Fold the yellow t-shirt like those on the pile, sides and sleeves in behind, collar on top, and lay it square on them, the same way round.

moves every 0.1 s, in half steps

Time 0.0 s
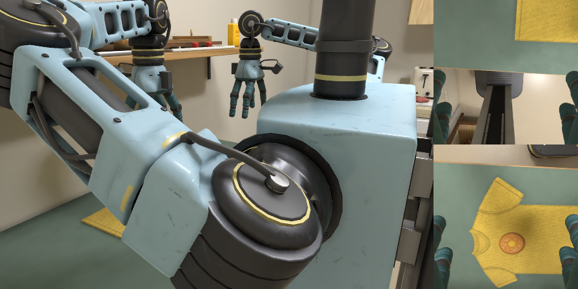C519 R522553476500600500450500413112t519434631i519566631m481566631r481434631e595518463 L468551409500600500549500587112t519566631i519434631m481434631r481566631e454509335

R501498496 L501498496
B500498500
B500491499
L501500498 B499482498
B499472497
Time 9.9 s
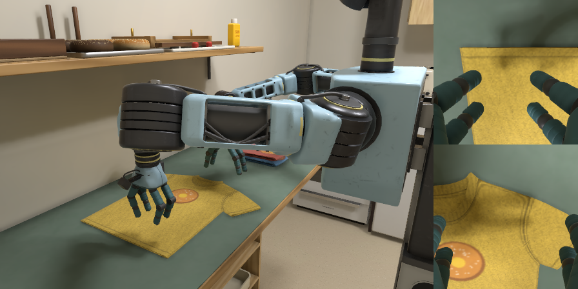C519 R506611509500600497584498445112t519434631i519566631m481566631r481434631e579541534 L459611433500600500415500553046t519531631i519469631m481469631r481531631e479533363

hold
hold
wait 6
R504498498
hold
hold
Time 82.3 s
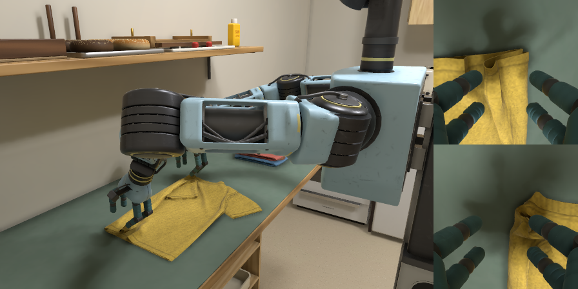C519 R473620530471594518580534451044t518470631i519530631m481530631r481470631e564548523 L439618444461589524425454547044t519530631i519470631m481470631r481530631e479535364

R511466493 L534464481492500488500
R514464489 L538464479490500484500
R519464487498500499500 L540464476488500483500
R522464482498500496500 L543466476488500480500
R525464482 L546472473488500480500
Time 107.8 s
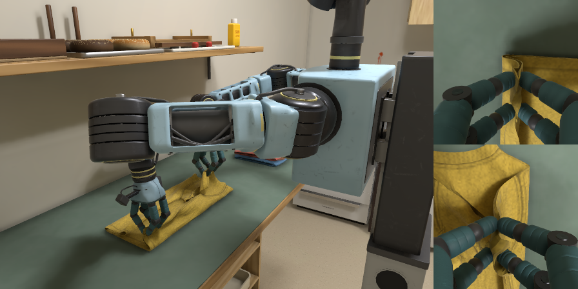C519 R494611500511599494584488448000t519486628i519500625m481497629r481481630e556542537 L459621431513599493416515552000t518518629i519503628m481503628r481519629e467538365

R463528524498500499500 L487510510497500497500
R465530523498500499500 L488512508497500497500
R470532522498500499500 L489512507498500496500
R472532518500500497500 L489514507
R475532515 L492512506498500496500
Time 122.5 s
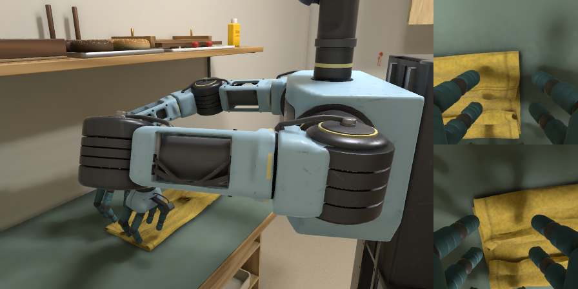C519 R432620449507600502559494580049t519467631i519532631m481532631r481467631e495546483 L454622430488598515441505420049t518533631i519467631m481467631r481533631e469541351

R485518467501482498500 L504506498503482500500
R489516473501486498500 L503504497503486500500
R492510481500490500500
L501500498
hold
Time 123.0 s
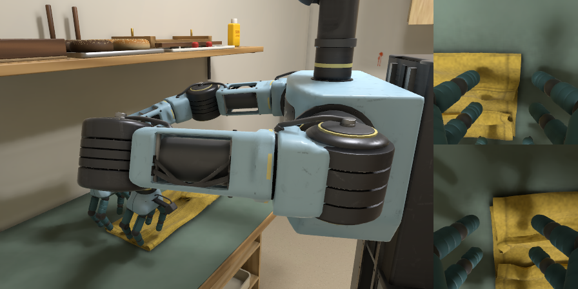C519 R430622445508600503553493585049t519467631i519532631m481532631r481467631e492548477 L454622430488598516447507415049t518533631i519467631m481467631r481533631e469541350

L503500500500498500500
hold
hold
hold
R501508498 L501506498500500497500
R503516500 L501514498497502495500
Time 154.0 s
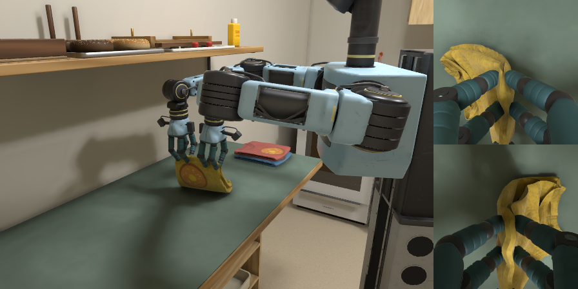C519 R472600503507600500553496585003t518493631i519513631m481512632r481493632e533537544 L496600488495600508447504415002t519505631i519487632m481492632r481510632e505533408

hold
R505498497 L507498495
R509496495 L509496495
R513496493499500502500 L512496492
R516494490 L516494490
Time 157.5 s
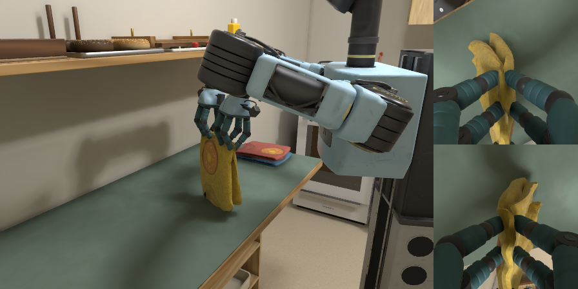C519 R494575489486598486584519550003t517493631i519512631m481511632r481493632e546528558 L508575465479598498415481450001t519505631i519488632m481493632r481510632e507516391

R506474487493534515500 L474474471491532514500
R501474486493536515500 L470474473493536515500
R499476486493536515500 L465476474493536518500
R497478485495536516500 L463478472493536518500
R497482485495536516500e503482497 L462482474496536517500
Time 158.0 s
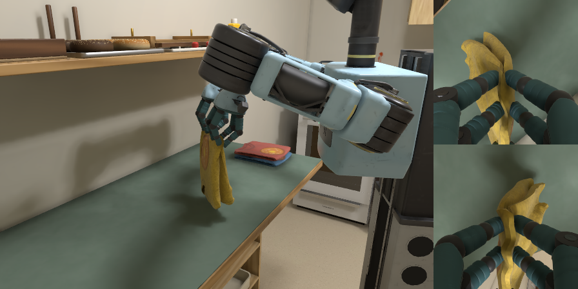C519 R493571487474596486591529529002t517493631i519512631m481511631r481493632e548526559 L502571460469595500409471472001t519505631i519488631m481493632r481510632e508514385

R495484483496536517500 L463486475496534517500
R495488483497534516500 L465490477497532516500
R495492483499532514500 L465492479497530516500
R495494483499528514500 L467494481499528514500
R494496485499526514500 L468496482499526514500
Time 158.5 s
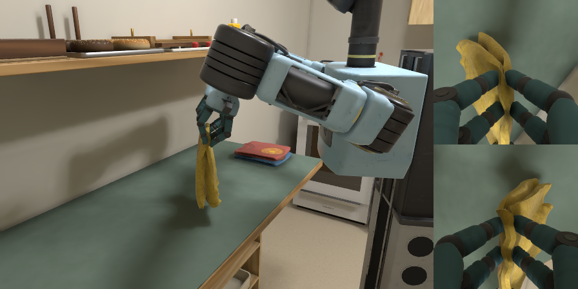C519 R492568484461592492591540506002t517493631i519512631m481511631r481493632e547522557 L493569456460591506409460494001t519505631i519488631m481493632r481510632e509515377

R494496485500524513500 L471496484500526513500
R494496485498524512500 L471496484500524513500
R494496485500522510500r500539468 L473496486500522510500
R493498487500520510500 L475498487500520510500
R494498488501518508500 L478498489501518508500
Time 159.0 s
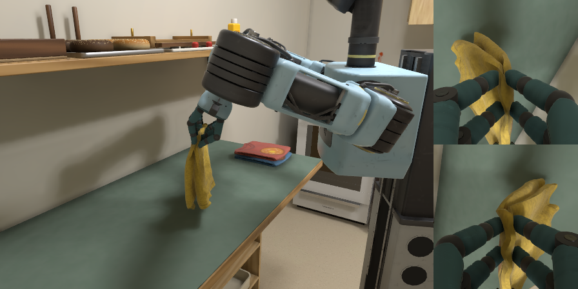C519 R490568481453588498588546493002t517493631i519512630m481511631r481493632e544520553 L487568453455588512412454508001t520505631i519488631m481493632r481510632e510516371

R495500491501516508500 L479498491501516508500
R495498491502514507500 L481498492502514507500
R496498492501512506500 L485500493501512506500
R498498493 L489500494
L495500496500504503500
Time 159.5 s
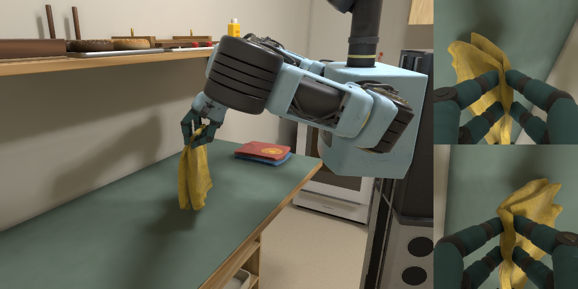C519 R489568480450587503586549486002t516493631i519512630m481511631r481493632e542519550 L484568452453587517414451514001t520505631i519488631m481493632r481510632e511518367

hold
hold
L503498500
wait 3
R503500503 L503498503
hold
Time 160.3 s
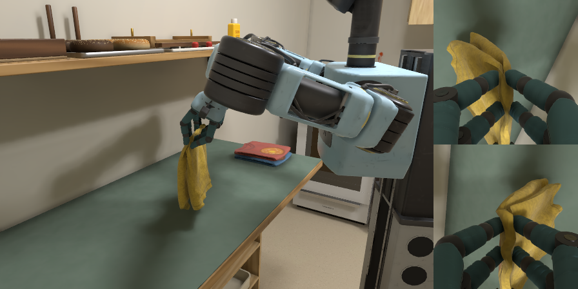C519 R489568480450587503586550486002t516493631i519512630m481511631r481493632e542519550 L484568452452586517415450514001t520505631i519488631m481493632r481510632e511518366

hold
hold
hold
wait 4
B500499500
B498495497
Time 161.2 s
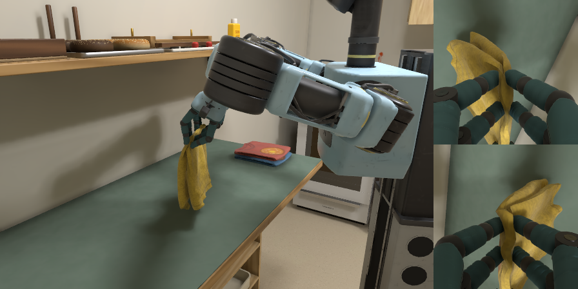C519 R489568480450587503586550486002t516493631i519512630m481511631r481493632e542519550 L484568452452586517415450514001t520505631i519488631m481493632r481510632e511518367

B494487492
B489477486
R506498508499502502500 B484468480
R508498509 B480460475
B477453471
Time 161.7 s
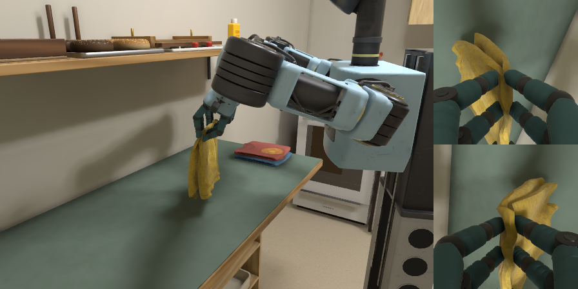C519 R499568498450587506585550481002t516493631i519512630m481511631r481493632e557519565 L493568470453586520416450519001t520505631i519488631m481493632r481510632e515518384

B475448468
B472443465
B470440463
B468437461
B468436460
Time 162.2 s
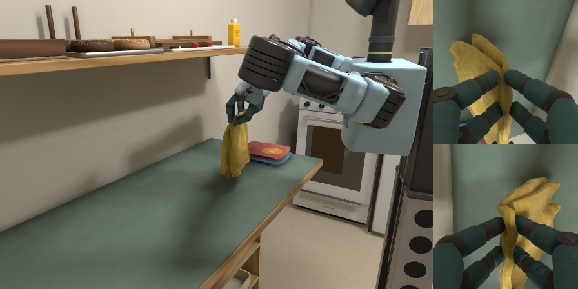C519 R527568536452587512581550470002t516493631i519512630m481511631r481493632e592519596 L517568510456586526419450530001t520505631i519488631m481493632r481510632e528518421

B468437461
B469439462
B471442464
B474446467
B476452470
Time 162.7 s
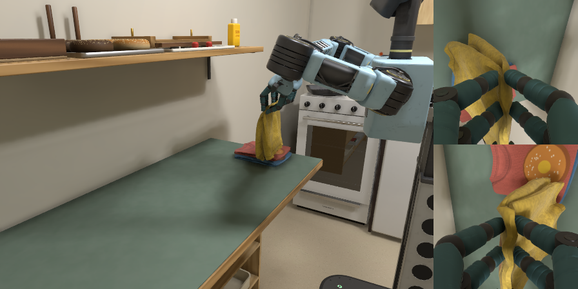C519 R562568573453587519576550459002t516493631i519512630m481511631r481493632e634519623 L549568549460586531424450541001t520505631i519488631m481493632r481510632e547518459

B480459474
R499498494 B484467479
B488475485
B492483490
hold
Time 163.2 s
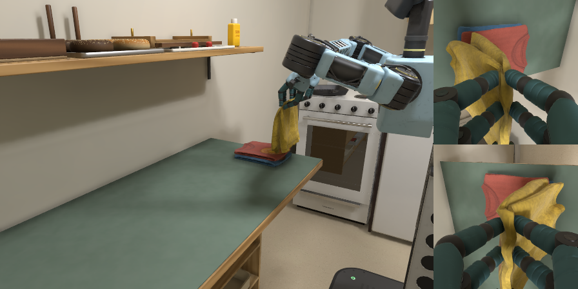C519 R581568590455587522573550454002t516493631i519512630m481511631r481493632e657519634 L566568566462586534427450546001t520505631i519488631m481493632r481510632e559518476

hold
hold
hold
hold
hold
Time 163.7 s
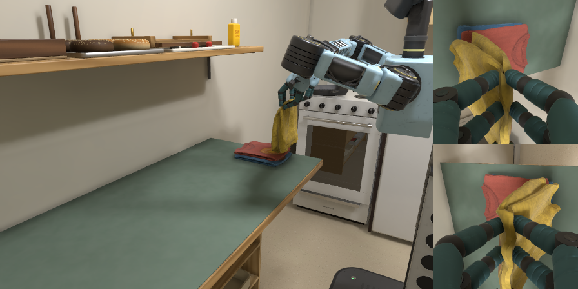C519 R581568590455587522573550454002t516493631i519512630m481511631r481493632e658519635 L566568566463586534427450546001t520505631i519488631m481493632r481510632e559518477

hold
hold
hold
hold
hold
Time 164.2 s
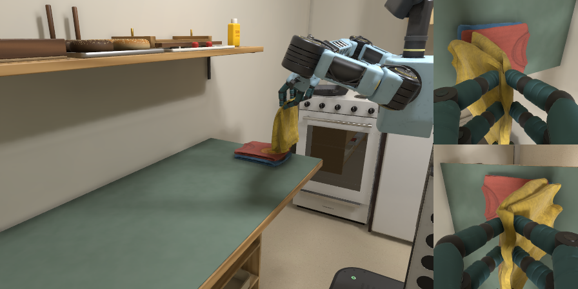C519 R582568590455587522573550454002t516493631i519512630m481511631r481493632e658519635 L567568566463586534427450546001t520505631i519488631m481493632r481510632e559518477

hold
hold
hold
hold
hold
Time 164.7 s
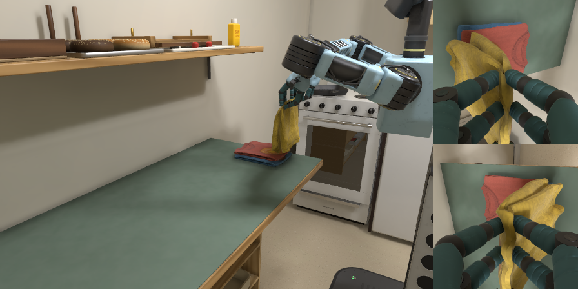C519 R582568590455587522573550454002t516493631i519512630m481511631r481493632e658519635 L567568566463586534427450546001t520505631i519488631m481493632r481510632e559518477

hold
hold
hold
hold
hold
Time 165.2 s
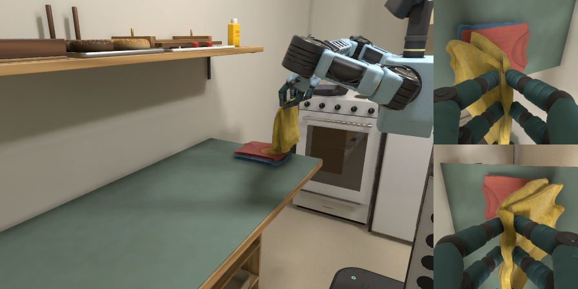C519 R582568590455587522573550454002t516493631i519512630m481511631r481493632e658519635 L567568566463586534427450546001t520505631i519488631m481493632r481510632e559518477

hold
hold
hold
R499496502 L499498502
R495496503503502503500 L495496503500502503500
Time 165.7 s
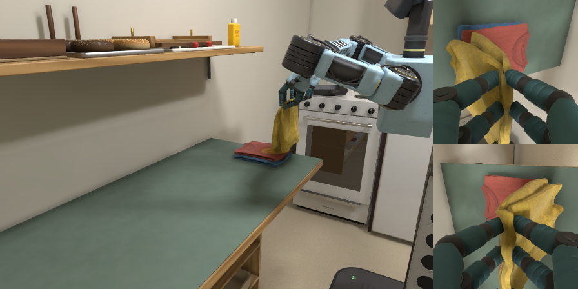C519 R582568590455587522573550454002t516493631i519512630m481511631r481493632e658519635 L567568566463586534427450546001t520505631i519488631m481493632r481510632e559518477

R488494506502502504500 L489494504502502504500
R485494506503502505500 L485494506503500505500
R484492507503500505500 L484492507503500505500
R481492510505500507500 L482492509503500505500
R480490512504500508500 L478490511505500507500
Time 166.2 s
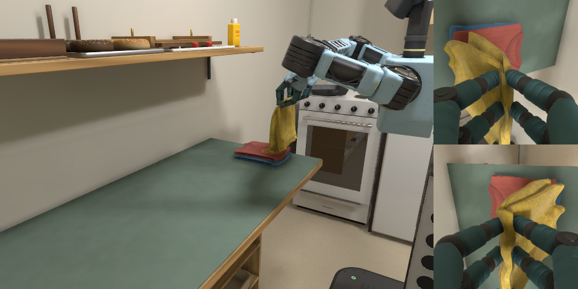C519 R579567592453585524572553455002t516493631i519512630m481511631r481493632e657519634 L564567568460585535428447545001t520505631i519488631m481493632r481510632e559518477

R477490512504500508500 L477490512504500508500
R476492514504500508500 L474492513504500508500
R473492514505500507500 L474492513504500508500
R472492516505500507500 L473492514506500508500
R470494517504500508500 L472494516506498508500
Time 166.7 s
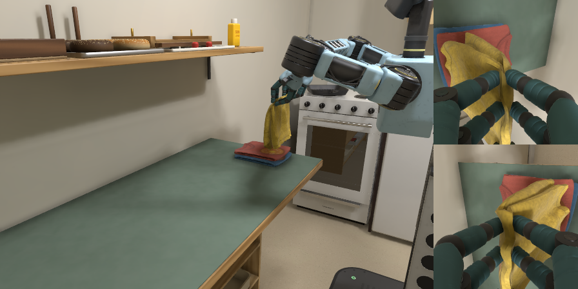C519 R573565595449582526570557456002t516493631i519511630m481511631r481493632e656519634 L558565571456582537431443544001t520506631i519488631m481493632r481510632e559519477

R469494519505500509500 L470494517506498508500
R469496519505498509500 L469496519504498508500
R466496519505498509500 L468498520504500508500
R465498521505500509500 L467498522505500509500
R464498522505500509500 L465498521505500509500
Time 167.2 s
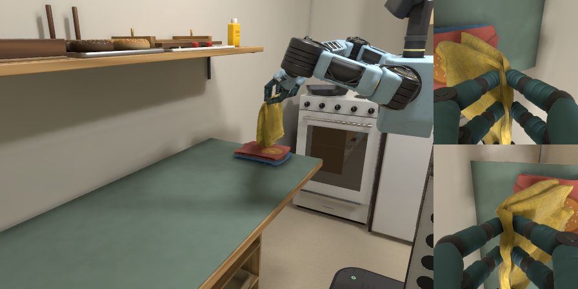C519 R567565598445579528567561459002t516493631i519511630m481511631r481493632e655520633 L553565574453579539433439542001t520506631i519488631m481493632r481510632e558519479

R464498522505500509500i500463474 L464498522505500509500
R464498522504500508500 L462498521505500509500
R463498524504500508500 L464498522506500508500e500504513
R463498524504500508500 L463498524506500508500e500502513
R461500522505500509500 L463498524506500508500
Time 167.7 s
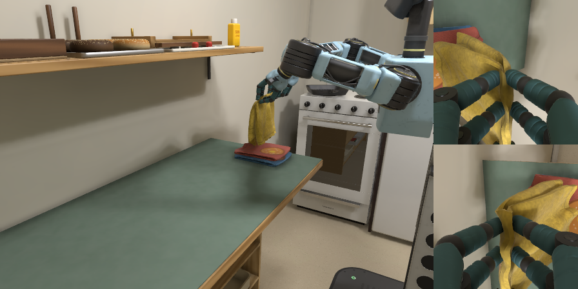C519 R560565603441575530564566461002t516493631i519511630m481511631r481493632e652522633 L545565579448575542436434539001t520506631i519489631m481493632r481510632e558520481

R460498524505500509500 L461498522505500509500
R460498524505500509500 L461498522504498508500
R461498525504500508500 L461500522504498508500
R461500525504500508500e486502491 L460500524504500508500
R461500525505500507500 L460500524505500507500
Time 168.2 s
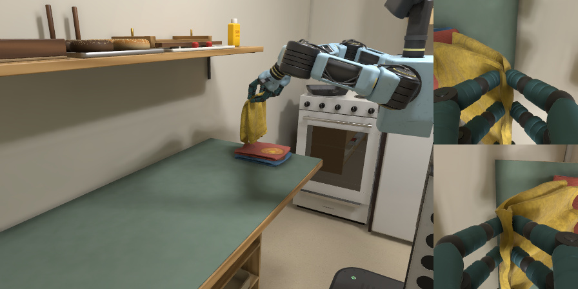C519 R551565608437571532561570463002t516493631i519511630m481511631r481493632e650523632 L536565584444571543439430537001t520506631i519489631m481493632r481510632e558522484

R460498524505500507500 L460498524505500507500
R461500522504500508500 L461500522505500507500
R461500522504500508500 L461502522505500507500
R463502524504500508500 L461502522504500508500
R463502524505500507500 L463502524504500508500
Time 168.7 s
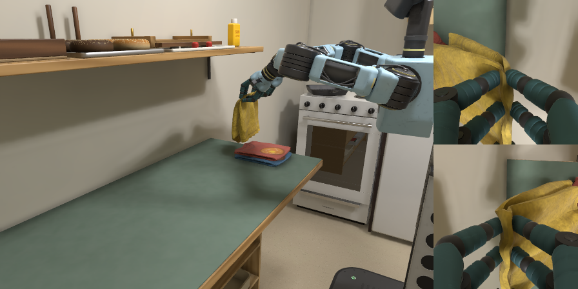C519 R543565613434567534558574465002t516493631i519511630m481510631r481493632e647524630 L528565589442567545442426535001t520506631i519489631m481493632r481510632e558524487

R464504522505500507500 L464504522504500508500
R464504522 L464504522
R467504522502500507500 L465504521503500505500
R468504520502500507500 L468504520503500505500
R469506519 L469506519e505504522
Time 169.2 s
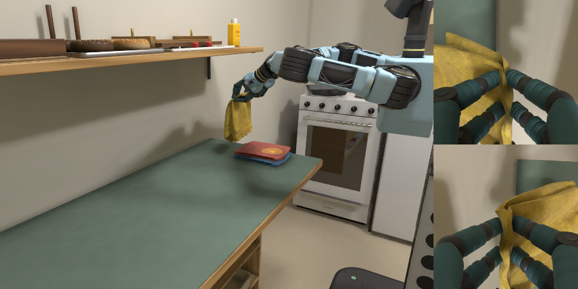C519 R536566617432565535556576467002t516493631i519511630m481510631r481493632e643526628 L521566593439565546444424534001t520506631i519489631m481493632r481510632e558526492

R470506517502500504500 L470506517503500505500e505504519
R470506517502500504500m500461471 L470504517e505506522
R473506517r500540468 L473506514
R476510517502500504500 L476508514
R477510515 L479510514503502503500
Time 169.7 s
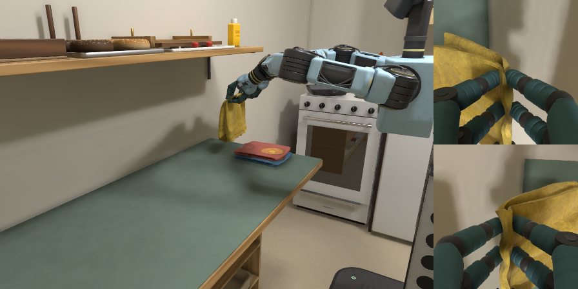C519 R530567621431563535554578467002t516493631i519511630m481510631r481493632e640528626 L515568597438563547446422533001t520506631i519489631m481493632r481510632e559527495

R479512514 L479512514
R481512510 L480512512
R482512509 L481512510500500503500
R487510510502502501500 L485510509
R488508508 L487508507i500539472
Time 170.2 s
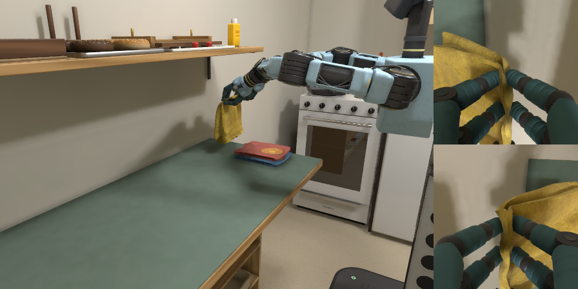C519 R525570624430562536553578468002t516493631i519511630m481510631r481493632e638531624 L511570600438562548447422532001t520506631i519489631m481493632r481510632e560529498

R491508505 L491508505
R493504505500500503500 L495506503502500501500
hold
R500500500
hold
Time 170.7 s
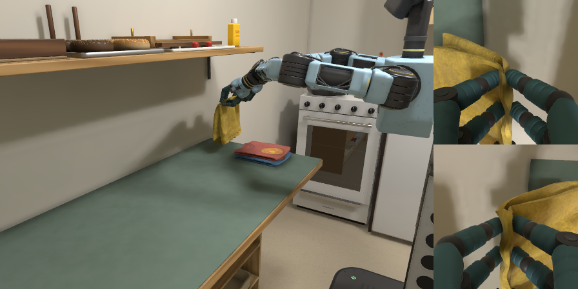C519 R523571625430562536553579468002t516493631i519511630m481510631r481493632e637532623 L509572601437561548447421532001t520506631i519489631m481493632r481510632e560530499

hold
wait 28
R504502498 L503502500
R504506498 L503506500
R504512498 L504512498
R503516500500500500500 L503514497498500499500
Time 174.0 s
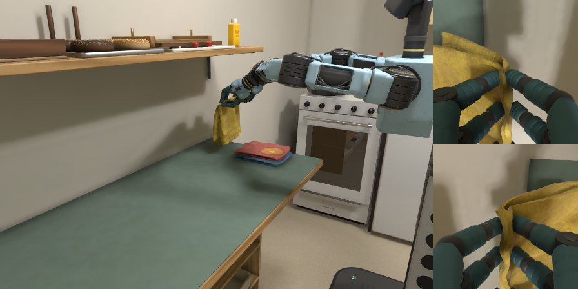C519 R523573625430561536553579468002t516493631i519511630m481510631r481493632e637532623 L509573601437561548447421532001t520506631i519489631m481493632r481510632e560531500

R504518498 L503518497
R504518498498500499500 L504520495
R505518497 L505520497
R507520498 L508522496
R508522496498500499500 L508522496498500499500
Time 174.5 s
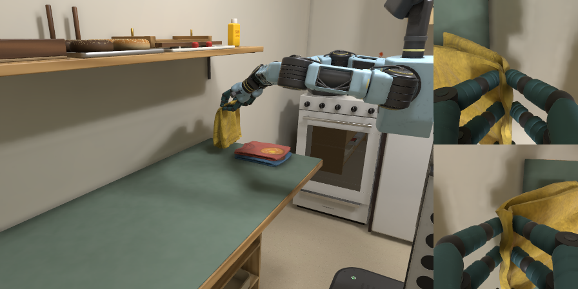C519 R524577625430562536553578468002t516493631i519511630m481510631r481493632e636534623 L509577601438562548446422532001t520506631i519489631m481493632r481510632e560532500

R511522493 L511522493
R515522491 L513522490498500499500
R517522488500502497500 L517522488
R521522486e505502504 L521522486500500497500
R525520485e508498506 L525520485
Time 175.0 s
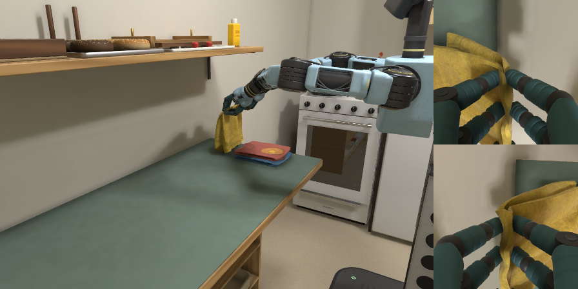C519 R526582623432564536554577467002t516493631i519511630m481510631r481493632e637535624 L512581599439563547446423533001t520506631i519489631m481493632r481510632e559534498

R528518484498500499500 L527518483498500496500
R530514483497500497500 L528514482
R530512483 L531512481
R531510481498500496500 L532510482497500497500
R534510481498500496500 L532510480
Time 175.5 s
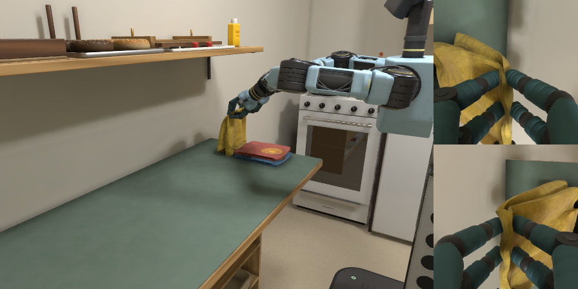C519 R532584620432565535556576466002t516493631i519511630m481510631r481493632e640535626 L517584596440565546444424534001t520506631i519489631m481493632r481510632e558534495

R535510479498500496500 L533510478497500497500m500540468
R535512479497500497500 L535510479498500496500
R533512478497500497500 L533512478498500496500
R534514481498500496500 L532514480498500496500e498496490
R532516480497500495500 L532518480498502496500
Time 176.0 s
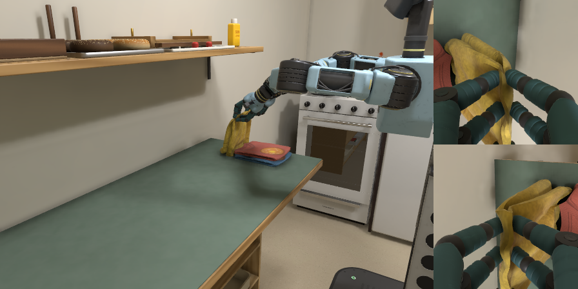C519 R538587616434567534558574465002t516493631i519511630m481510631r481493632e642535629 L523587592441567546442426534001t520506631i519489631m481493632r481510632e557534492

R531520481 L531518481497500497500
R531520481497500495500 L531520481495500496500
R531522481 L531520481
R530520483498502496500 L531522481497500495500
R531522481497500497500 L530522483
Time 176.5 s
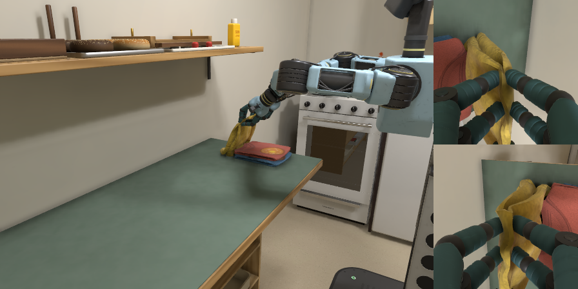C519 R543591613436570533560572464002t516493631i519511630m481510631r481493632e644536630 L529591589443569544440428536001t520506631i519489631m481493632r481510632e557534490

R530522483497502497500 L530522483498500496500
R530522483497500497500 L528522482
R527522483498500496500 L527522483498500496500
R527522483498500496500 L527522483
R527522483e502502501 L527522483
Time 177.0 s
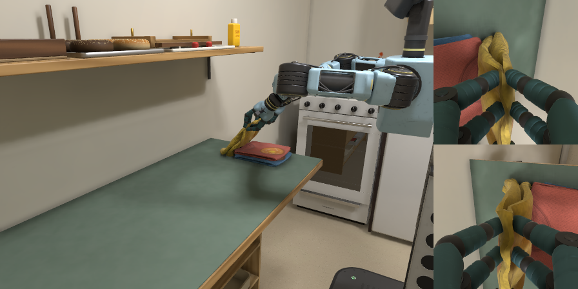C519 R548595610437571532561570463002t516493631i519511630m481510631r481493632e646537631 L533595586445571543439430537001t520506631i519489631m481493632r481510632e556536488

R525520485 L525522485497500497500
R525520485497500497500 L525520485
R524520486 L524520486
R524520486 L524520486498502499500
R523520488500502497500 L521520486
